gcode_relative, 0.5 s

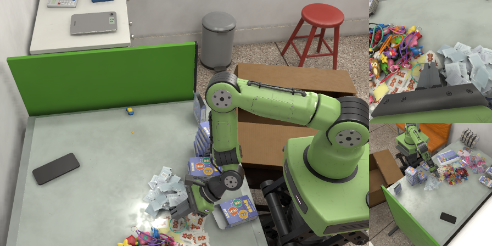R 463 -8 789, 74 5 -67, 8 -100 2, 3. Camera 545 588 1836, -12 -68 -73, -99 16 1

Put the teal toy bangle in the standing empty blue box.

G91 G1 X-7.1 Y-62.9 Z75.8 A-22.0 B3.4 C21.1 S6.0
